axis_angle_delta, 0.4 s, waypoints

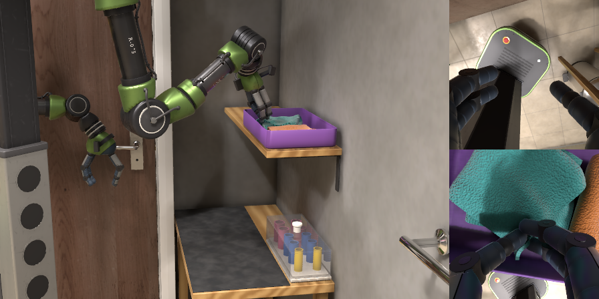R 510 -353 1166, 28 -22 -93, -46 -88 7, 0, tips 0 -6 143, 12 4 144, -12 7 146. L 258 60 955, 0 0 -100, 45 -89 0, 56, tips 0 37 145, 12 -36 147, -12 -36 146. Base. Camera -873 -1267 1480, 77 59 -24, 61 -80 0

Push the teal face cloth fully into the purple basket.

right position: -0.3 -1.4 0.4; rotation: 0.01 0.01 1.00 2.6; thumb: 0.0 0.6 -0.3; index: 0.0 -0.2 -0.1; middle: 0.0 -0.8 -0.3
left position: 0.0 0.0 0.0; rotation: -0.33 -0.94 0.00 0.1; index: 0.0 -0.1 0.0; middle: 0.0 0.0 0.0
base: 0.0 0.0 0.0
